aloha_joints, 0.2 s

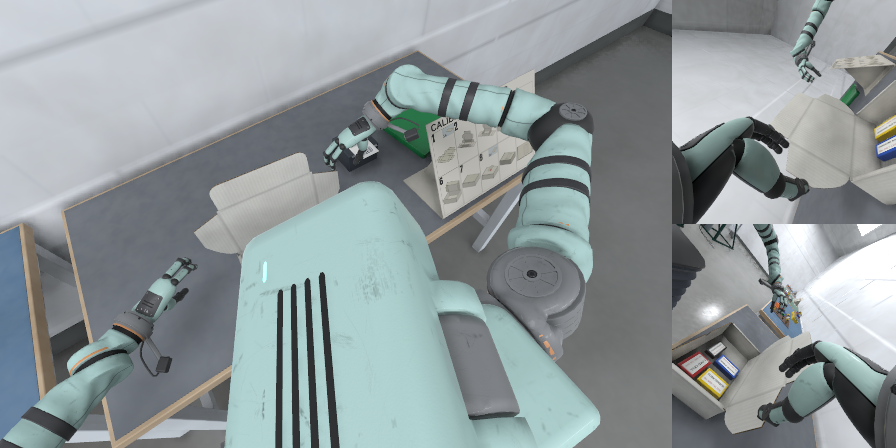R joints 76 75 -68 94 154 -64 -49, 504 -197 293, 10 22 -97, 7 97 23, 50, tips 13 8 105, 17 69 105, 4 71 105. L joints 18 87 -36 126 56 9 1, 436 220 233, 55 -42 -72, -38 65 -66, 47, tips 13 -10 105, 17 -69 105, 3 -70 105. Torso joints 281. Base. Camera 42 44 842, 49 -22 -84, -47 -88 -5
[0.318, 1.523, -0.633, 2.204, 0.984, 0.149, 0.014, 0.59, 0.013, -0.010, 0.105, 0.017, -0.069, 0.105, 0.003, -0.070, 0.105, 1.335, 1.306, -1.180, 1.639, 2.687, -1.124, -0.848, 0.62, 0.013, 0.008, 0.105, 0.017, 0.069, 0.105, 0.004, 0.071, 0.105, 0.281, 0.000, 0.000, 0.000]

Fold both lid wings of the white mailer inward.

[0.057, 1.095, -0.234, 2.276, 0.992, -0.296, -0.074, 0.62, 0.013, -0.008, 0.104, 0.017, -0.070, 0.105, 0.003, -0.071, 0.105, 1.294, 1.193, -1.089, 1.517, 2.701, -1.308, -0.902, 0.61, 0.013, 0.009, 0.105, 0.017, 0.071, 0.105, 0.003, 0.071, 0.105, 0.281, 0.000, 0.000, 0.000]
